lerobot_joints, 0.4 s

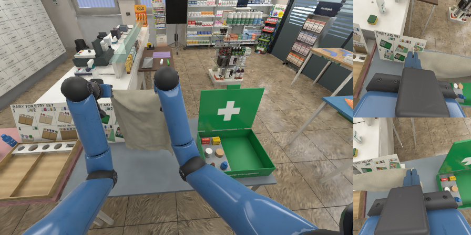R joints -26 50 103 -20 -105 12, 680 -6 1297, 77 0 -64, 0 -100 0, 3. L joints 5 43 117 5 -105 -2, 680 255 1296, 82 0 -58, 0 -100 0, 2. Torso joints 717. Base. Camera 113 -6 1649, 73 -6 -68, -8 -100 0
{"right_j1.pos": -26.0, "right_j2.pos": 49.6, "right_j3.pos": 103.4, "right_j4.pos": -20.2, "right_j5.pos": -105.1, "right_j6.pos": 11.7, "right_grip.pos": 3, "left_j1.pos": 5.5, "left_j2.pos": 42.8, "left_j3.pos": 116.8, "left_j4.pos": 4.7, "left_j5.pos": -104.8, "left_j6.pos": -2.0, "left_grip.pos": 2, "t1.pos": 717.3, "forward.pos": 0.0, "left.pos": 0.0, "turn_left.pos": 0.0}

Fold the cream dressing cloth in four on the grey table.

{"right_j1.pos": -26.0, "right_j2.pos": 49.7, "right_j3.pos": 103.4, "right_j4.pos": -20.3, "right_j5.pos": -105.1, "right_j6.pos": 11.7, "right_grip.pos": 4, "left_j1.pos": 5.5, "left_j2.pos": 42.8, "left_j3.pos": 116.8, "left_j4.pos": 4.7, "left_j5.pos": -104.8, "left_j6.pos": -2.0, "left_grip.pos": 0, "t1.pos": 717.4, "forward.pos": 0.0, "left.pos": 0.0, "turn_left.pos": 0.0}
